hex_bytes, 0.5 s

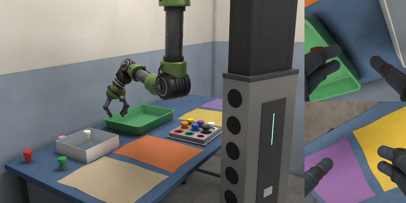R 540 327 1669, -1 100 0, -85 -1 -52, 60, tips 0 -39 145, 12 38 146, -12 38 146. L -188 421 1376, -7 98 19, -93 1 -36, 39, tips 0 29 146, 12 -28 146, -12 -28 146. Base. Camera 555, -1 26 97, 100 3 0

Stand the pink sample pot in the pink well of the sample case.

80080080080080080085F800800800800800800800800800742D1481873A7FF49AB01800800800800800800800800800800800800
